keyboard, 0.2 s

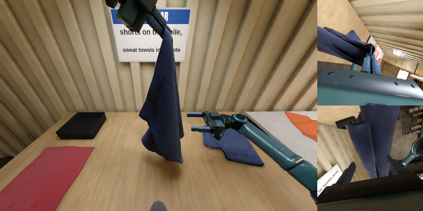R 153 324 377, -100 1 3, -3 -1 -100, 88. L 19 -17 370, 66 58 48, 53 -81 24, 3. Base. Head 0 32. Camera 1421, 0 53 85, 100 0 0

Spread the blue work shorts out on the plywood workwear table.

L> d10 r11 w6 i11 e6 x3
